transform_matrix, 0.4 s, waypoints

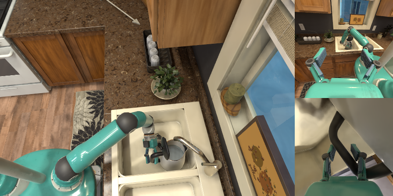R 106 -584 844, -87 -2 -50, -29 -79 54, 49. L 391 91 1319, -16 -98 -7, -99 16 1, 96. Camera -155 -554 2009, 51 -3 -86, -10 -99 -2
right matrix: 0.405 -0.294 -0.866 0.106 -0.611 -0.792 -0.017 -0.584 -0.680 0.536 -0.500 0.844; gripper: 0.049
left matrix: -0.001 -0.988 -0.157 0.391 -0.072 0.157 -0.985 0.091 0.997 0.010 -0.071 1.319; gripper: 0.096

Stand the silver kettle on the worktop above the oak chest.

right matrix: 0.411 -0.298 -0.862 0.108 -0.657 -0.752 -0.053 -0.585 -0.632 0.588 -0.505 0.872; gripper: 0.041
left matrix: -0.002 -0.988 -0.157 0.390 -0.070 0.157 -0.985 0.092 0.998 0.009 -0.070 1.319
